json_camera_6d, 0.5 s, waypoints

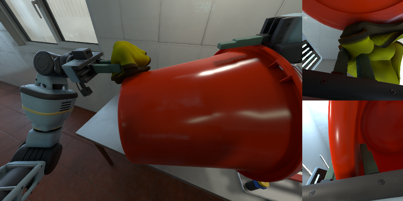R 168 -108 238, -98 3 22, 16 77 62, 29. L -89 -95 279, 99 6 -15, 16 -66 74, 15. Base. Head 0 40. Camera 614, 0 -77 -64
{"right": {"position": [0.168, -0.108, 0.238], "rotation": [0.145, -0.637, 0.757, 0.164, 0.770, 0.616], "gripper": 0.029}, "left": {"position": [-0.089, -0.095, 0.279], "rotation": [0.055, 0.753, 0.656, 0.155, -0.655, 0.739], "gripper": 0.015}, "base": [0.000, 0.000, 0.000], "head": [0.001, 0.697]}

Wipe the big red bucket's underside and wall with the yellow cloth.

{"right": {"position": [0.168, -0.113, 0.234], "rotation": [0.167, -0.635, 0.754, 0.099, 0.772, 0.628], "gripper": 0.000}, "left": {"position": [-0.096, -0.055, 0.252], "rotation": [0.090, 0.544, 0.834, 0.150, -0.835, 0.529], "gripper": 0.008}, "base": [0.000, 0.000, 0.000], "head": [0.002, 0.697]}
